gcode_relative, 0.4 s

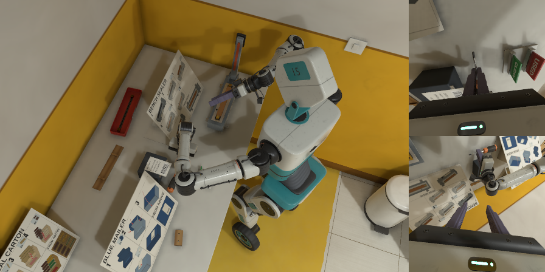R 404 153 343, 48 73 -49, -37 67 65, 58. L 371 394 37, -16 30 -94, -89 -46 0, 5. Base. Camera -258 925 1788, 33 -37 -87, -69 -72 4

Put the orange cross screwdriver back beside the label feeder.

T2 G91 G1 X4.9 Y2.0 Z-18.8 A0.0 B0.0 C0.0 S0.3
